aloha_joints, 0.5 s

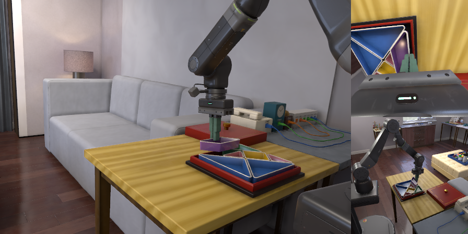R joints -13 49 86 0 51 91, 551 43 883, -10 -2 -99, 97 20 -10, 2. Torso joints 495. Base. Camera -138 549 1114, 87 -45 -20, -45 -89 6
[-0.219, 0.853, 1.502, 0.005, 0.890, 1.586, 0.02, 0.495, 0.000, 0.000, 0.000]

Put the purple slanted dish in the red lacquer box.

[-0.227, 0.913, 1.508, -0.009, 0.821, 1.604, 0.00, 0.495, 0.000, 0.000, 0.000]
